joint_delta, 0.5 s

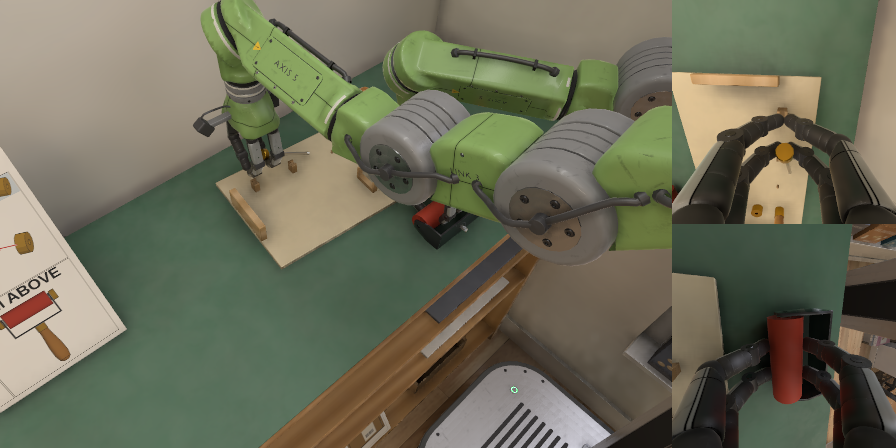R joints -30 4 59 27 64 -139 -94, 408 40 25, -37 -1 -93, -93 3 37, 31, tips 18 -21 145, 18 26 147, -18 27 147, -18 -21 145. L joints 3 41 14 41 41 -120 -148, 659 228 67, 0 -1 -100, 100 -10 0, 0, tips 19 7 147, 18 -8 147, -18 -7 147, -18 8 147. Torso joints 805. Base. Camera 118 552 712, 44 -41 -80, -67 -74 1

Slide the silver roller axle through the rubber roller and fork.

R500499501500501500500485t500518492i499472490m499470488r499528487 L507528466474471552498500t500494496i500510495m500511494r500490495 B500500500
